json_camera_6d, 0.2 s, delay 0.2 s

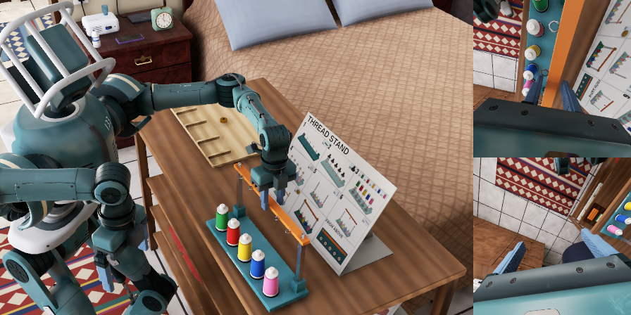R -220 213 1137, 0 80 60, 43 -54 72, 110. L 95 120 1522, 0 80 59, 88 -28 38, 36. Base. Camera 1220, 0 -80 -60
{"right": {"position": [-0.220, 0.213, 1.137], "rotation": [-0.902, -0.257, 0.348, 0.433, -0.542, 0.721], "gripper": 0.110}, "left": {"position": [0.095, 0.120, 1.522], "rotation": [-0.469, -0.523, 0.711, 0.883, -0.282, 0.375], "gripper": 0.036}, "base": [0.000, 0.000, 0.000]}

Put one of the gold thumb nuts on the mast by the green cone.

{"right": {"position": [-0.220, 0.213, 1.137], "rotation": [-0.902, -0.257, 0.348, 0.433, -0.542, 0.721], "gripper": 0.110}, "left": {"position": [0.094, 0.086, 1.511], "rotation": [-0.485, -0.525, 0.699, 0.874, -0.294, 0.386], "gripper": 0.040}, "base": [0.000, 0.000, 0.000]}
